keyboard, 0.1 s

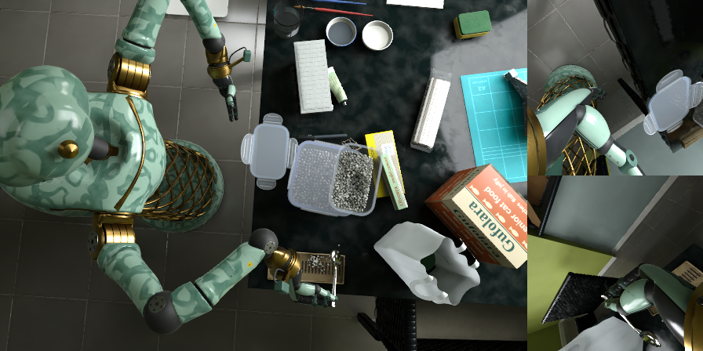R 130 848 -166, 94 8 -33, -27 79 -56, 0, tips 11 32 104, 18 41 105, 2 41 104. L -90 1068 280, 18 3 -98, 2 -100 -3, 81, tips 13 31 89, 18 -110 90, 3 -111 91. Camera 1083, -1 99 11, 100 1 0

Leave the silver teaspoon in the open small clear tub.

R> d4 r10 w9 i3 q1 l2
